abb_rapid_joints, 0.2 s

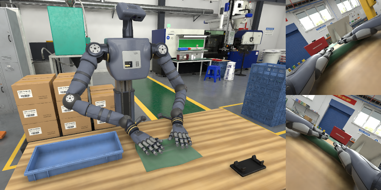R joints 35 32 -80 93 -38 -44 103, 554 -53 784, 50 24 -83, 83 15 54, 29, tips 56 105 73, 27 144 97, 5 153 102, -18 145 97, -40 123 85. L joints 16 29 -47 90 -14 -16 56, 561 71 784, 45 -33 -83, -78 31 -54, 29, tips 57 -104 74, 27 -143 96, 4 -153 102, -17 -144 98, -40 -123 85. Torso joints 732. Base. Camera 1129 -337 1310, -87 36 -33, 38 93 0
T_ROB_R: MoveAbsJ [34.6,32.5,-80.4,92.6,-38.1,-43.7,103.4], vmax, fine, tool0;
T_ROB_R: g_MoveTo 29.1;
T_ROB_R: Set_thumb [56.1,104.5,73.2];
T_ROB_R: Set_index [26.5,143.7,96.6];
T_ROB_R: Set_middle [4.6,153.4,101.6];
T_ROB_R: Set_ring [-17.6,144.6,97.2];
T_ROB_R: Set_little [-40.0,122.9,85.4];
T_ROB_L: MoveAbsJ [16.0,28.8,-47.4,90.1,-14.4,-16.5,56.4], vmax, fine, tool0;
T_ROB_L: g_MoveTo 29.5;
T_ROB_L: Set_thumb [56.9,-103.8,73.8];
T_ROB_L: Set_index [26.7,-143.4,96.4];
T_ROB_L: Set_middle [4.4,-153.2,102.0];
T_ROB_L: Set_ring [-17.3,-144.5,98.0];
T_ROB_L: Set_little [-39.9,-122.7,85.2];
Set_torso [731.9];
Set_base [0.0,0.0,0.0];

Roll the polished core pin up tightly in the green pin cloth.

T_ROB_R: MoveAbsJ [35.2,32.2,-81.0,91.7,-37.2,-43.9,103.0], vmax, fine, tool0;
T_ROB_R: g_MoveTo 30.7;
T_ROB_R: Set_thumb [53.7,103.1,77.0];
T_ROB_R: Set_index [26.3,143.0,97.4];
T_ROB_R: Set_middle [4.8,152.5,102.5];
T_ROB_R: Set_ring [-17.5,144.7,97.1];
T_ROB_R: Set_little [-39.9,122.8,85.4];
T_ROB_L: MoveAbsJ [16.4,28.6,-47.8,89.1,-14.2,-16.6,56.3], vmax, fine, tool0;
T_ROB_L: g_MoveTo 30.2;
T_ROB_L: Set_thumb [54.3,-102.9,77.4];
T_ROB_L: Set_index [27.1,-143.6,95.9];
T_ROB_L: Set_middle [4.3,-153.1,102.2];
T_ROB_L: Set_ring [-17.2,-144.6,97.8];
T_ROB_L: Set_little [-39.7,-122.6,84.6];
Set_torso [730.5];
